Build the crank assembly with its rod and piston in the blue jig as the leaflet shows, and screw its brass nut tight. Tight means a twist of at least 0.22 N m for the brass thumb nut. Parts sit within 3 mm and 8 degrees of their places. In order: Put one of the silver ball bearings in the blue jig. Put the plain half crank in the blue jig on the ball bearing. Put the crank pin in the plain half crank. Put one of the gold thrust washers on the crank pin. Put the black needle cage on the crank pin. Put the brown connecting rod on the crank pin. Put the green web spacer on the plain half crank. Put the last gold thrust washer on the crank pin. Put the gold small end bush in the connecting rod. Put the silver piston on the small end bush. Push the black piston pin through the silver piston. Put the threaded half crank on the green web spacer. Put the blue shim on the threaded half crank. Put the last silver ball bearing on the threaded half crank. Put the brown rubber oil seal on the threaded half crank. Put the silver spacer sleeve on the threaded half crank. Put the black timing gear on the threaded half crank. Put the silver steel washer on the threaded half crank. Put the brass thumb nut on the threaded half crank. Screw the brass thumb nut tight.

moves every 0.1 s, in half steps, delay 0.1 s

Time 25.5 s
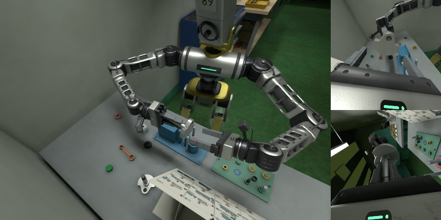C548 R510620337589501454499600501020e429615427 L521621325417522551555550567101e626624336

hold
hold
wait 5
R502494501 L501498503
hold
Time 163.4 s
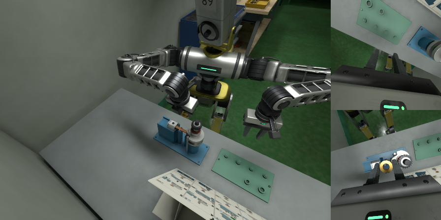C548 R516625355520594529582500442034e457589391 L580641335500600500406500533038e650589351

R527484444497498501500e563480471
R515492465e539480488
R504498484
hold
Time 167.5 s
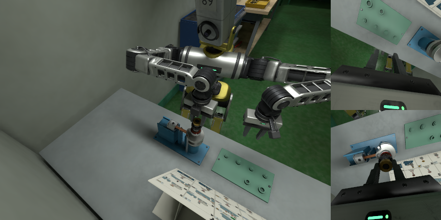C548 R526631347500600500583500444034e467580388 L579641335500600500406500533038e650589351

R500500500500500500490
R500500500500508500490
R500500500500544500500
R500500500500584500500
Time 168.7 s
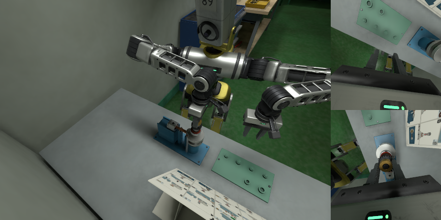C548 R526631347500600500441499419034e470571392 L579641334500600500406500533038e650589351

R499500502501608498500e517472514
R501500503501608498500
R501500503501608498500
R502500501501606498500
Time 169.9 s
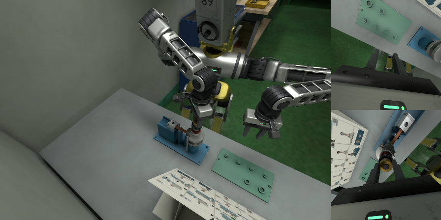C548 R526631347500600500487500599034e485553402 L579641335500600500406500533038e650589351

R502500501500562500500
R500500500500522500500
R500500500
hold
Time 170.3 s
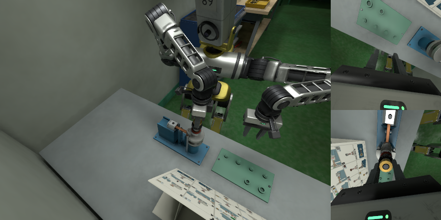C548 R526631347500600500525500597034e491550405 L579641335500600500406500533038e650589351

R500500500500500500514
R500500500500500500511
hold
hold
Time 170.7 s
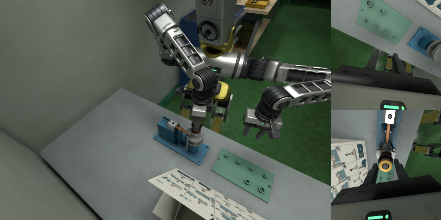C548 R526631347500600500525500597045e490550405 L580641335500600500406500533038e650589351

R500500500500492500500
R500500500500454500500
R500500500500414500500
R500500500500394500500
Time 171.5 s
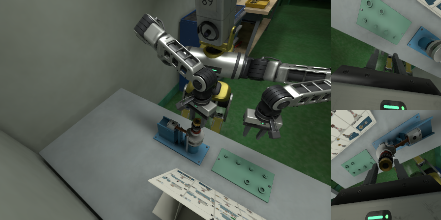C548 R526631347500600500428500570045e480557400 L579641335500600500406500533038e650589351

R500500500500390500500
R500500500500388500500
R500502500500388500500
R498502499500390500500
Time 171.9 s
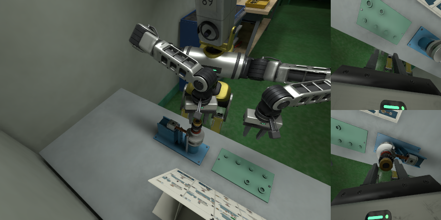C548 R526631347500600500400500495045e475563396 L580641335500600500406500533038e650589351

R500500500500390500500e484524488
R500500500500390500500
R500500500500388500500
R500500500500388500500
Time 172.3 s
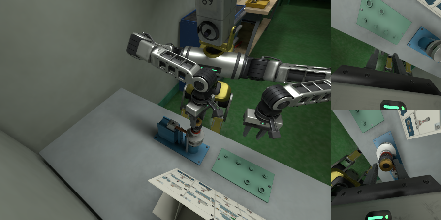C548 R526631347500600500435500424045e471569393 L580640335500600500406500533038e650589351

R500500500500390500500
R500500500500390500500e491522492
R500502500500390500500
R500500500500388500500
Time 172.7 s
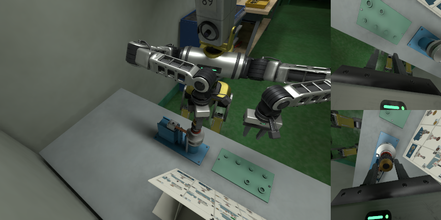C548 R526631347500600500512500401045e468575390 L580641335500600500406500533038e650589351

R500500500498388499500 L500500500
R500500500500388500500e495520493
R500502500499390502500
R500500500499390502500
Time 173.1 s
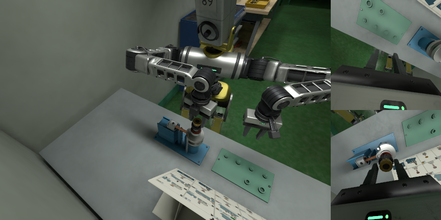C548 R526631347500600500581500442045e467580388 L579641335500600500406500533038e650589351

R500500500500388500500
R500500500500388500500
R500500500500390500500e499516495
R502500501500390500500
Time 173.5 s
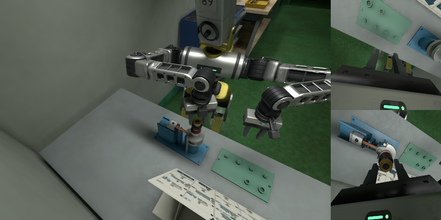C548 R526631347500600500598500520045e466585386 L580641335500600500406500533038e650589351

R500500500500396500500
R500502500500434500500
R500500500499476502500
R500500500499496502500
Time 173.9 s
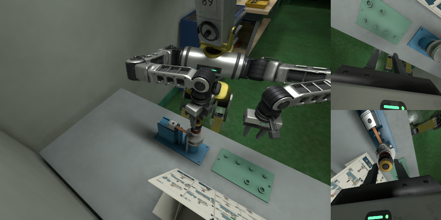C548 R526631347501600500570500571045e466589385 L579641335500600500406500533038e650589351

R500500500500500500460
R500500500500500500460
R500500500500500500466
hold
R500500500500508500500
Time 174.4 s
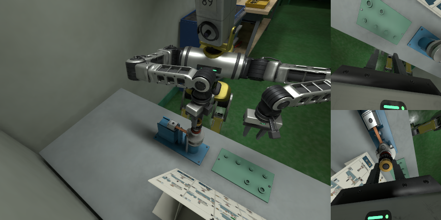C548 R526631347500600500570500572034e466589385 L580641335500600500406500533038e650589351

R500500500500546500500
R500500500500588500500e501482505
R500500500500608500500
R500500500500612500500
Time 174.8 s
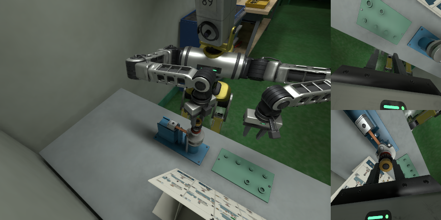C548 R526631347500600500589500545034e466587386 L580641335500600500406500533038e650589351

R500500500501612498500e502478508
R500500500501612498500
R500500500500612500500
R500500500500612500500
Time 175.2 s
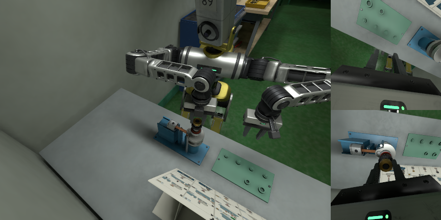C548 R526631347500600500594500465034e466582388 L580641335500600500406500533038e650589351

R500500500500612500500e506474510
R500500500500612500500
R500500500500612500500
R500500500501612498500e507474511
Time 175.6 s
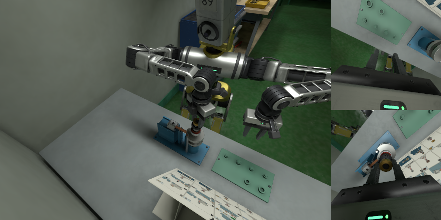C548 R526631347500600500538500408034e468577389 L580641335500600500406500533038e650589351

R499500502501612498500
R502500501500612500500
R502500501502612501500
R500500500501612498500e515470513
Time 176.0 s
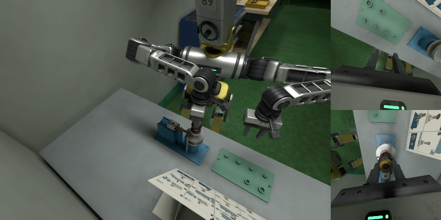C548 R526631347500600500458500409034e469572392 L580641335500600500406500533038e650589351

R499500502501612498500
R502500501500612500500
R502500501500612500500
R502500501501612498500e521470516
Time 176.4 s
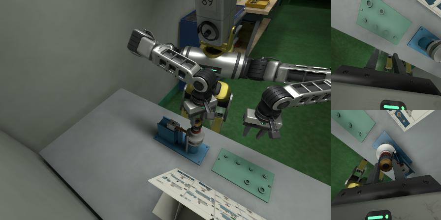C548 R526631347500600500405500470034e473566395 L580641335500600500406500533038e650589351

R500500500501612498500
R502500501500612500500
R502500501500612500500
R500500500501612498500
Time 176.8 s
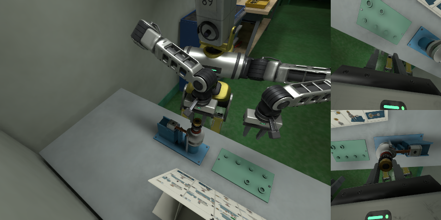C548 R526631347500600500413500550034e478560398 L580641335500600500406500533038e650589351

R500500500501612498500e535470520
R500500500500612500500
R502500501500612500500
R500500500500604500500
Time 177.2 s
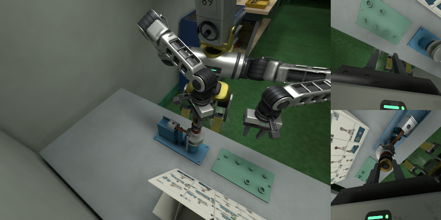C548 R526631347500600500479500598034e485554402 L580641335500600500406500533038e650589351

R500500500500566500500
hold
hold
hold
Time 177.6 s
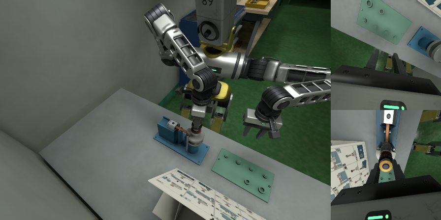C548 R526631347500600500528500596034e490551404 L580641335500600500406500533038e650589351

R500500500500500500515
R500500500500500500511
hold
hold
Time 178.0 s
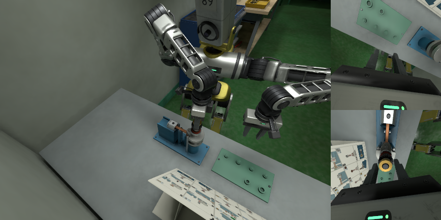C548 R526631347500600500528500596045e490551404 L580641335500600500406500533038e650589351

R500500500500476500500
R500500500500432500500
R500500500500400500500
R500500500500390500500
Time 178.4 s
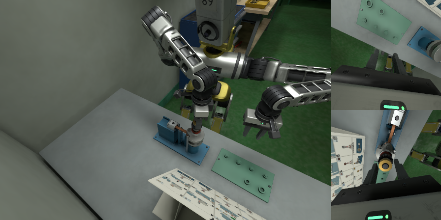C548 R526631347500600500496500600045e487552403 L580641335500600500406500533038e650589351

R500500500500390500500
R500500500499388502500
R500500500499388502500e474526485
R500500500500390500500
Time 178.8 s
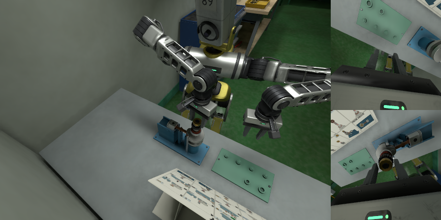C548 R526631347500600500424500565045e479558399 L580641335500600500406500533038e650589351

R500500500500390500500
R498500499500390500500
R500502500500388500500e483526486
R500502500500388500500
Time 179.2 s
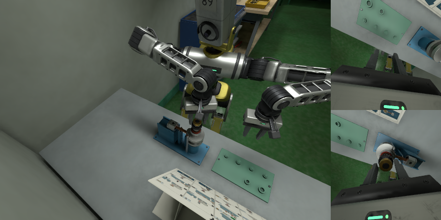C548 R526631347500600500401500489045e474565395 L580641335500600500406500533038e650589351

R500500500500390500500
R500500500500390500500
R500500500500388500500
R500500500500388500500e490522490
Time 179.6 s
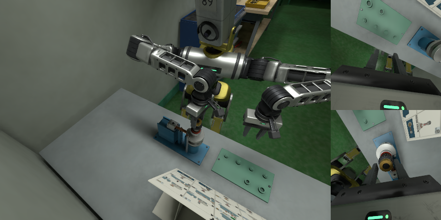C548 R526631347500600500441500419045e470571392 L580641335500600500406500533038e650589351

R500500500500390500500
R500500500500390500500
R500502500500388500500
R500500500500388500500
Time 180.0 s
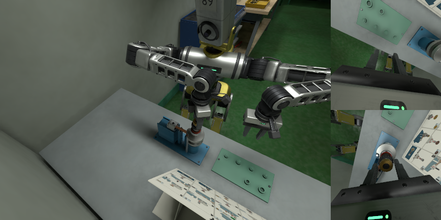C548 R526631347500600500519500402045e468576390 L580641335500600500406500533038e650589351

R500500500500390500500e495520493
R500500500500390500500
R500500500500388500500
R500502500500388500500
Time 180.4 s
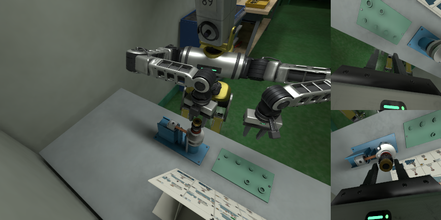C548 R526631347500600500585500447045e467581388 L580641335500600500406500533038e650589351

R500500500500390500500e496516495
R500500500500390500500
R500500500500388500500
R500502500500388500500
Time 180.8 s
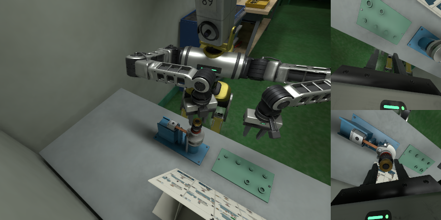C548 R526631347500600500597500526045e466585386 L580641335500600500406500533038e650589351

R500500500499414502500
R502500501500458500500
R502500501500488500500
hold
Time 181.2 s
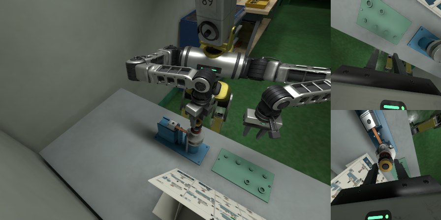C548 R526631347500600500572500569045e466589385 L580641335500600500406500533038e650589351

R500500500500500500460
R500500500500500500460
R500500500500502500460
R500500500500502500490
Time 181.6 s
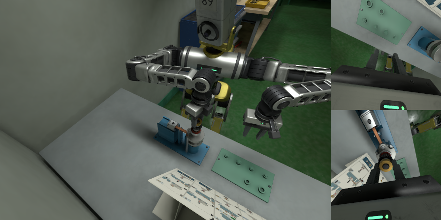C548 R526631347500600500572500569034e466589385 L580641335500600500406500533038e650589351

R500500500500524500490
R500500500500568500490e499484506
R500500500500600500500
R500500500500610500500
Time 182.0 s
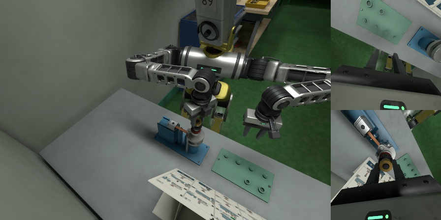C548 R526631347500600500591500542034e466588386 L580641335500600500406500533038e650589351

R500500500500612500500
R500500500500612500500e504476509
R500500500500612500500
R500500500502612501500
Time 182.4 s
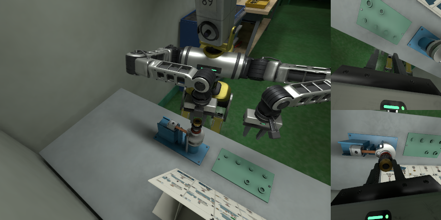C548 R526631347500600500593499462034e466583387 L580641335500600500406500533038e650589351

R500500500502614501500
R499500502502612501500e506472510
R499500502500612500500
R499500502502612501500
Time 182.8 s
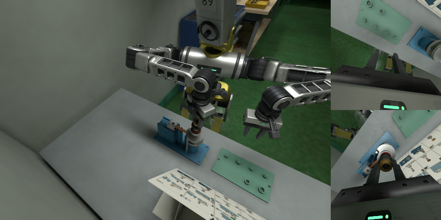C548 R526631347500600499535499406034e467579389 L580640334500600500406500533038e650589351

R500500500502612501500
R499500502502612501500e514470512
R499500502502612501500
R501500503503612499500
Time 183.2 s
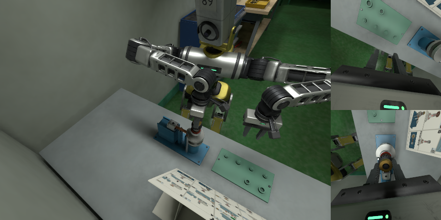C548 R526631347500600499454499411034e469573391 L580641335500600500406500533038e650589351

R502500501501612498500
R502500501501612498500
R502500501501612498500e519468515
R502500501501612498500
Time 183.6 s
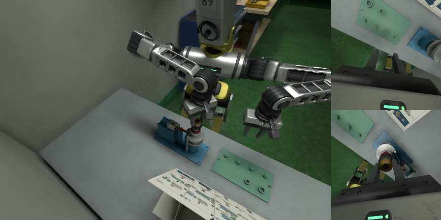C548 R526631347500600500404500473034e472568394 L579641335500600500406500533038e650589351

R502500501501612498500
R502500501501612498500
R502500501501612498500
R500500500500612500500e531470518
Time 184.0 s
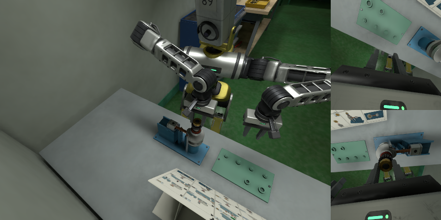C548 R526631347500600500415500553034e476561397 L579641335500600500406500533038e650589351

R500500500500612500500
R500500500500612500500
R500500500500612500500
R500500500500612500500
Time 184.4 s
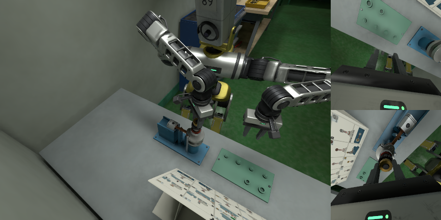C548 R526631347500600500482500598034e483555401 L580641335500600500406500533038e650589351

R500500500500586500500e538480515
R500500500502542501500
hold
hold
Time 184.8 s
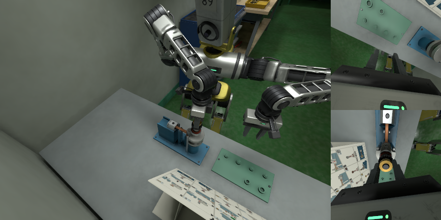C548 R526631347500600500531500595034e489551404 L580641335500600500406500533038e650589351

R500500500500500500500
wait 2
R500500500500500500514
R500500500500500500511
hold
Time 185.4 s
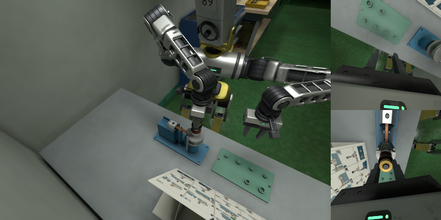C548 R526631347500600500532500595038e489551404 L580641335500600500406500533038e650589351

hold
R500500500500482500500
R500500500500440500500
R500500500500406500500
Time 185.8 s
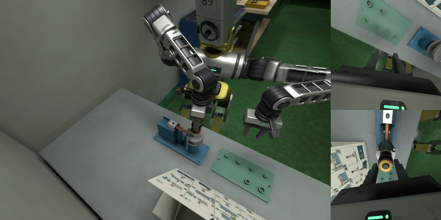C548 R526631347500600500527500596045e489551404 L580641335500600500406500533038e650589351

R500500500499392502500
R500500500499390502500
R500500500500388500500
R500500500500388500500
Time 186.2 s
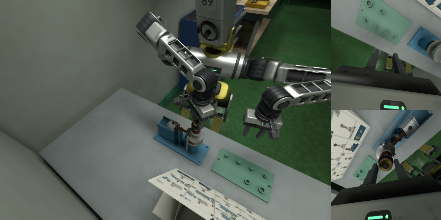C548 R526631347500600500454500589045e481556400 L580641335500600500406500533038e650589351

R500500500500390500500e476526486
R499502502500390500500
R500500500500388500500
R500500500500388500500
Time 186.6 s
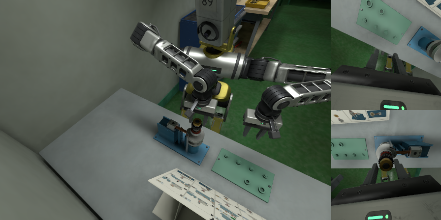C548 R526631347500600500404500527045e475563396 L580641335500600500406500533038e650589351

R500500500500390500500
R500502500500390500500e484524488
R500502500500390500500
R500500500500388500500
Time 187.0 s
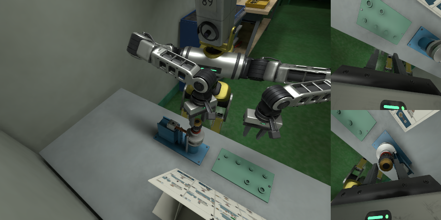C548 R526632347500600501415500448045e471569393 L579640335500600500406500533038e650589351

R500500500500388500500
R500500500498390499500e489522491
R500500500498390499500
R500500500500388500500
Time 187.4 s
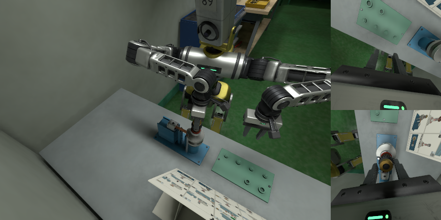C548 R526632347500600500481500402045e468575391 L580641335500600500406500533038e650589351

R500502500499388502500
R500500500499390502500
R500500500500390500500e498518492
R500500500500388500500
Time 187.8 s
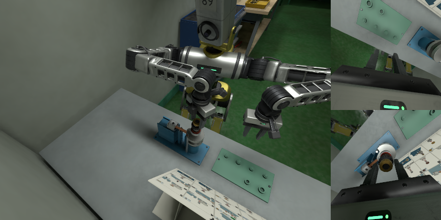C548 R526631347500600499559500419045e467580388 L580641335500600500406500533038e650589351

R500500500500388500500
R500500500500388500500
R500500500499388502500
R500500500499390502500
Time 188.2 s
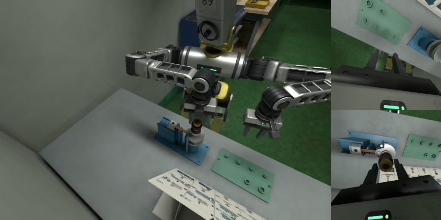C548 R526631347501600500599499488045e466585387 L580641335500600500406500533038e650589351

R500500500500390500500e501514494
R500502500500406500500
R500500500500448500500
hold
